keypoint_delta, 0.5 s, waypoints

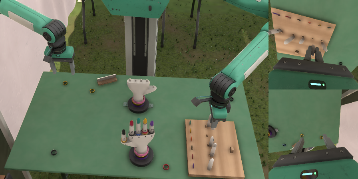R -309 922 1015, 1 100 1, -100 1 8, 70. L 307 997 790, 1 100 0, 2 0 100, 14. Base. Camera 1094, 0 71 70, 100 1 0

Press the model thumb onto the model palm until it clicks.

R500500500 L358428563498500486498500512 B500500500
